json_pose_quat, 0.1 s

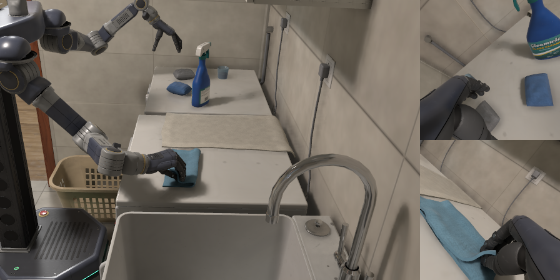R 596 -392 27, 50 26 -83, 74 38 56, 0, tips 15 38 126, 23 53 126, 4 51 126, -12 47 122, -28 49 110. L 515 446 178, 0 0 -100, -100 0 0, 96, tips 15 12 123, 21 -106 124, 4 -106 125, -13 -107 122, -28 -104 102. Camera 620 -1495 744, 6 88 -47, 100 -4 5
{"right": {"position": [0.596, -0.392, 0.027], "rotation": [0.153, 0.499, 0.815, 0.251], "gripper": 0.000, "thumb": [0.015, 0.038, 0.126], "index": [0.023, 0.053, 0.126], "middle": [0.004, 0.051, 0.126], "ring": [-0.012, 0.047, 0.122], "little": [-0.028, 0.049, 0.110]}, "left": {"position": [0.515, 0.446, 0.178], "rotation": [0.001, 0.707, -0.707, -0.001], "gripper": 0.096, "thumb": [0.015, 0.012, 0.123], "index": [0.021, -0.106, 0.124], "middle": [0.004, -0.106, 0.125], "ring": [-0.013, -0.107, 0.122], "little": [-0.028, -0.104, 0.102]}}

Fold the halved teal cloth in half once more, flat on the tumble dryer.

{"right": {"position": [0.597, -0.391, 0.027], "thumb": [0.016, 0.049, 0.122], "index": [0.021, 0.047, 0.124], "middle": [0.004, 0.049, 0.124], "ring": [-0.012, 0.051, 0.122], "little": [-0.028, 0.053, 0.110]}, "left": {"position": [0.515, 0.446, 0.179], "rotation": [0.000, 0.707, -0.707, -0.001]}}
